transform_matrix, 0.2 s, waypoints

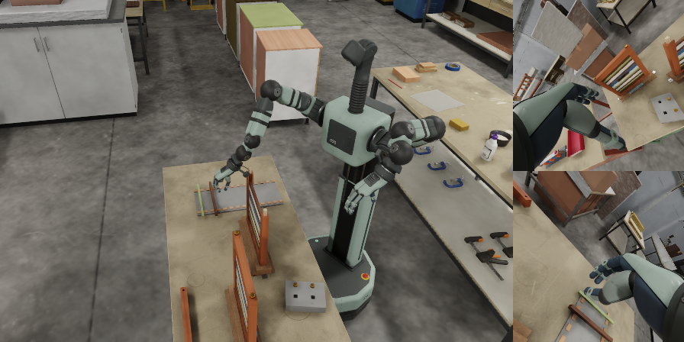R 585 -275 248, 3 0 -100, 86 -51 3, 16, tips 13 25 105, 20 53 106, 6 54 106, -8 34 55. L 539 382 576, 0 0 -100, -94 33 0, 81, tips 13 10 103, 18 -89 104, 3 -89 105, -11 -90 102. Base. Camera 1425 856 1422, -54 -58 -61, -74 67 2
right matrix: 0.506 0.862 0.030 0.585 0.862 -0.506 -0.002 -0.275 0.014 0.027 -1.000 0.248; gripper: 0.016; thumb: 0.013 0.025 0.105; index: 0.020 0.053 0.106; middle: 0.006 0.054 0.106; ring: -0.008 0.034 0.055
left matrix: -0.327 -0.945 -0.004 0.539 -0.945 0.327 0.002 0.382 0.000 0.005 -1.000 0.576; gripper: 0.081; thumb: 0.013 0.010 0.103; index: 0.018 -0.089 0.104; middle: 0.003 -0.089 0.105; ring: -0.011 -0.090 0.102
base: 0.000 0.000 0.000

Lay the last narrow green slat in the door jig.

right matrix: 0.507 0.861 0.033 0.583 0.862 -0.507 -0.003 -0.316 0.014 0.030 -0.999 0.213; index: 0.020 0.054 0.106
left matrix: -0.327 -0.945 -0.005 0.540 -0.945 0.327 0.002 0.382 0.000 0.005 -1.000 0.576
